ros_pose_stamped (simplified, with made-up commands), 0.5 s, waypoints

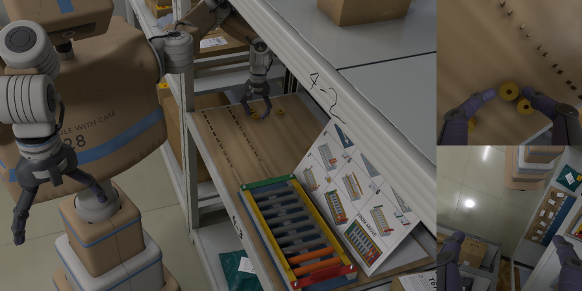R 367 -179 453, 0 0 -100, 0 100 0, 126, tips 0 -74 146, 0 74 147. L -77 683 31, 0 0 -100, -88 -48 0, 39, tips 0 28 146, 0 -28 147. Base. Camera 946 -302 1046, -60 48 -64, 62 79 0
right_pose: {position: {x: 0.3673, y: -0.1792, z: 0.4529}, orientation: {x: 0.000, y: -1.000, z: 0.001, w: 0.001}}
right_gripper: {position: 0.1261}
right_thumb: {thumb_x: 0.0000, thumb_y: -0.0744, thumb_z: 0.1461}
right_index: {index_x: 0.0000, index_y: 0.0736, index_z: 0.1467}
left_pose: {position: {x: -0.0767, y: 0.6827, z: 0.0313}, orientation: {x: 0.859, y: -0.512, z: 0.002, w: 0.000}}
left_gripper: {position: 0.0387}
left_thumb: {thumb_x: 0.0000, thumb_y: 0.0278, thumb_z: 0.1464}
left_index: {index_x: 0.0000, index_y: -0.0275, index_z: 0.1469}
base: {forward: 0.0000, left: 0.0000, turn_left: 0.000}

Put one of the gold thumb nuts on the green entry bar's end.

right_pose: {position: {x: 0.3672, y: -0.1795, z: 0.4530}, orientation: {x: 0.000, y: -1.000, z: 0.001, w: 0.001}}
left_pose: {position: {x: -0.0767, y: 0.6830, z: 0.0249}, orientation: {x: 0.859, y: -0.512, z: 0.001, w: -0.001}}
left_gripper: {position: 0.0312}
left_thumb: {thumb_x: 0.0000, thumb_y: 0.0218, thumb_z: 0.1464}
left_index: {index_x: 0.0000, index_y: -0.0224, index_z: 0.1468}
